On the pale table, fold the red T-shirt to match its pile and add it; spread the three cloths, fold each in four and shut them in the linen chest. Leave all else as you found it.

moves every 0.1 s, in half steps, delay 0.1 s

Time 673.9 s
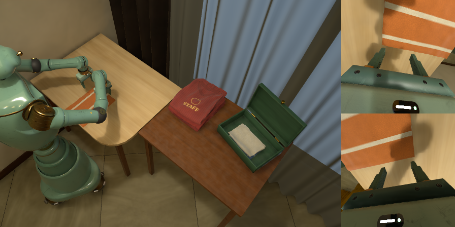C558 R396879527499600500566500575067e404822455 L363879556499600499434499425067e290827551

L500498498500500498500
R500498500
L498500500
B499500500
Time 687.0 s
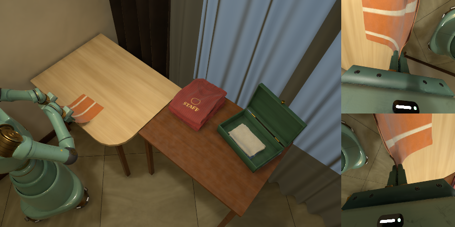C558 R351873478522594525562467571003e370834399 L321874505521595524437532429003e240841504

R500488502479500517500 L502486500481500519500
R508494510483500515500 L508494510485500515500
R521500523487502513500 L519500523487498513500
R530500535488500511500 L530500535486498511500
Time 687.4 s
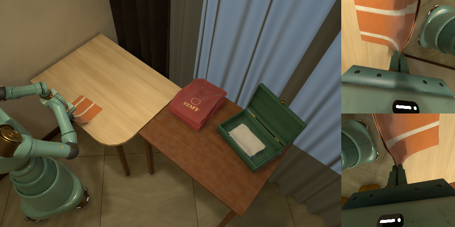C558 R353871480509599510566487574003e372831408 L323872507508599510434513426003e250839506

R528500533490500508500 L530500533490500508500
R519498523492500506500 L521500523494500504500
R508498510 L509498512498500502500
R504498502 L502498502
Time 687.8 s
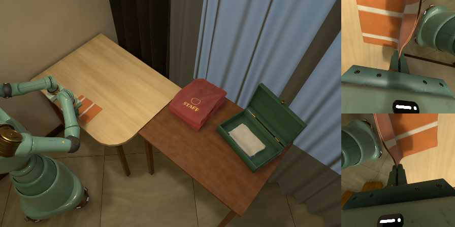C558 R358871486504600504566494575003e372828413 L328872512503600505434506425003e256836508

R500500500
hold
hold
R500498498 L498498500
R500496498e504508502 Le502508504
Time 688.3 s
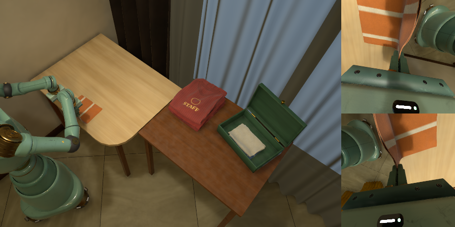C558 R358871486504600505566494575003e372828414 L328872512503600505434506425003e256836508

Re508516506 L500498500e504518510
Re514518509 Le507522516
R500498502e521518511 Le509522522
Re523518511 Le509520528
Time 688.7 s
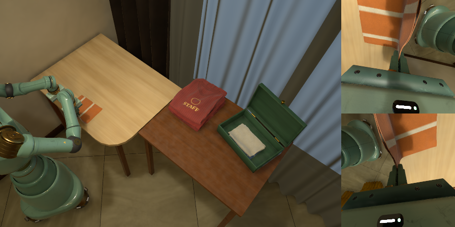C558 R358871486504600505566493575003e375832415 L328872512504600505434506425003e257840511

Re521516511 Le507516530
R500500498e518512509 Le507510528
Re514508507 L500500500e505508522
R498502500 Le503504512
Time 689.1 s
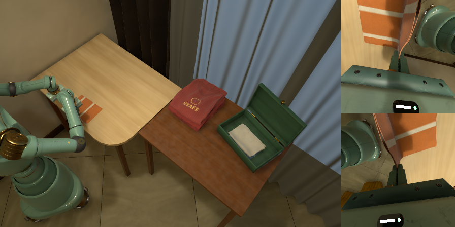C558 R358871486504600505566494575003e379835417 L328872512504600505434506425003e259843517

R500500500
hold
hold
hold
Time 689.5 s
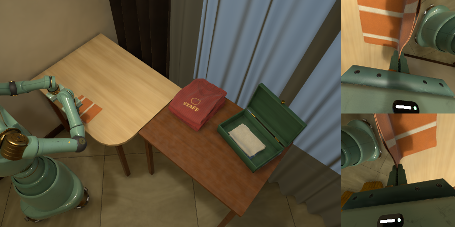C558 R358871486504600505566494575003e379835417 L328872512503600505434506425003e259843517

R498500500
hold
R502502504 L500502500
R506506510500498500500 L502506504498498500500e498500502
R513512519 L507512512500496498500e498496504
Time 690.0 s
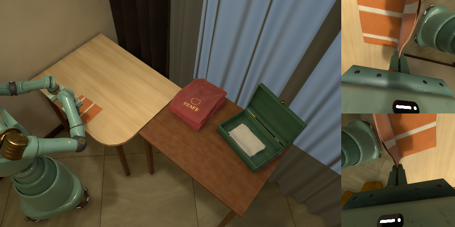C558 R358871486504600505566494575003e379835417 L328872512503600505434506425003e259843517

R521520531502496498500 L511516520500496498500e500494506
R526522539502496498500 L517518525500496498500e504492508
R530520543502496500500 L523520531500496498500e510492506
R532520545502496500500 L528518539500496498500
